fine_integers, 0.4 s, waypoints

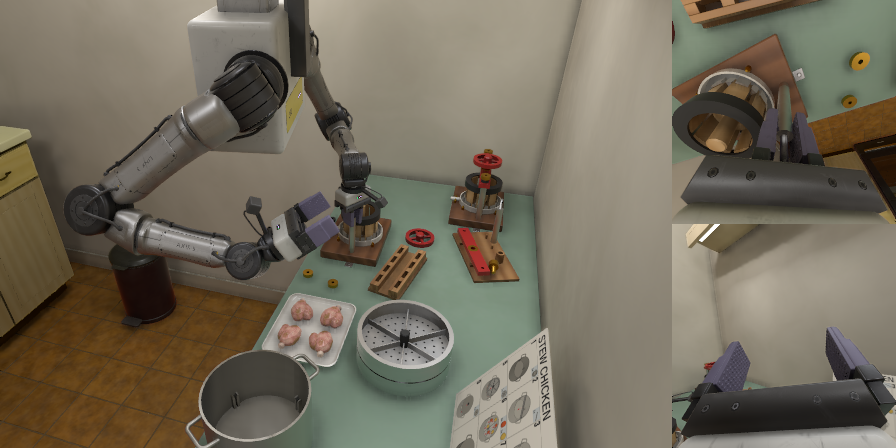R 199 -323 1256, 82 28 49, 28 -96 9, 94. L 221 123 965, 0 0 -100, -70 -71 0, 18. Base. Camera 308 -1129 1757, -9 84 -54, 99 11 0
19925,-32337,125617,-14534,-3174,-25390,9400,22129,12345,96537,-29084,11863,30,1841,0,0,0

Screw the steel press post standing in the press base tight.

19907,-32359,125642,-14539,-3177,-25387,9400,22120,12334,96550,-21166,23202,21,18,-2,-2,-1
